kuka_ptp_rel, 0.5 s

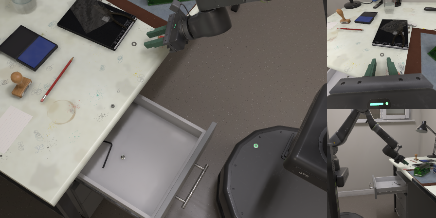R joints 100 52 83 99 25 60, 51 -649 299, 29 -76 -59, -94 -35 0, 30. Torso joints 369. Camera 692 -268 1243, -43 -21 -88, -51 86 5

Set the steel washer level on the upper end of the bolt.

PTP_REL {A1 -1.79, A2 2.37, A3 -4.17, A4 -2.23, A5 -1.70, A6 4.00}
